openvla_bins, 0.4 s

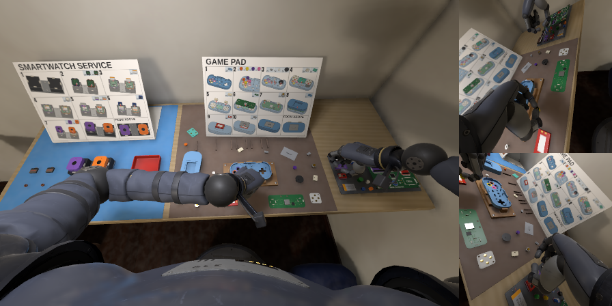R 361 52 633, 0 53 85, -59 -69 43, 3, tips 18 33 106, 18 60 107, 6 43 74, -10 40 66, -21 39 60. L 68 130 617, 1 53 85, -71 60 -37, 0, tips 17 -36 106, 19 -54 108, 7 -44 69, -10 -41 61, -21 -40 55. Base. Head 4 58. Camera 651, 0 -53 -85

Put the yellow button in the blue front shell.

128 128 128 128 128 128 9 128 128 128 128 128 128 128 128 128 128 128 128 128 128 128 105 83 156 128 106 96 0 128 128 128 128 128 128 128 128 128 128 128 128 128 128 128 128 128 128 128 128
